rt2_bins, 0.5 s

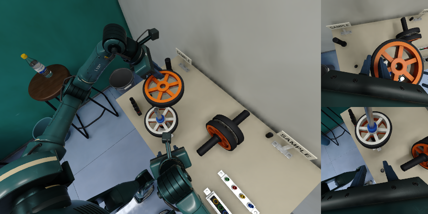R 380 79 197, 15 47 -87, 96 -30 0, 48. L 533 307 296, 41 -18 -89, -42 -91 -1, 20. Base. Camera 379 -30 748, 14 43 -89, 79 -59 -16

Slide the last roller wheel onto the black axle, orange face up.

0 128 128 128 128 128 128 144 119 124 127 128 128 126 254 128 128 128
